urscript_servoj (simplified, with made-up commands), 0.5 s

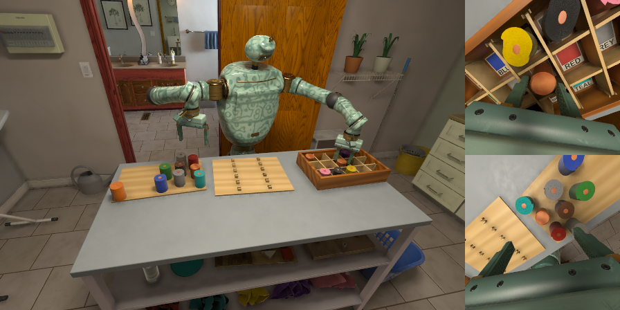R joints 97 89 -72 116 -131 132 -161, 371 -451 1032, -1 0 -100, -65 -76 1, 110. L joints 89 32 -80 67 115 -110 12, 612 250 899, 0 1 -100, -84 -54 0, 51. Torso joints 280. Base. Camera 1213 -654 1492, -77 36 -53, 41 91 2
right: servoj([1.7010, 1.5586, -1.2545, 2.0231, -2.2918, 2.3113, -2.8041])
right: rq_move(0)
left: servoj([1.5536, 0.5632, -1.3947, 1.1652, 2.0143, -1.9251, 0.2041])
left: rq_move(136)
set_torso([0.280])
set_base([0.000, 0.000, 0.0000])

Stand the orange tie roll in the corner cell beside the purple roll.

left: servoj([1.6644, 0.5121, -1.4318, 1.1383, 2.1264, -2.0028, 0.4748])
set_base([0.000, 0.000, 0.0002])
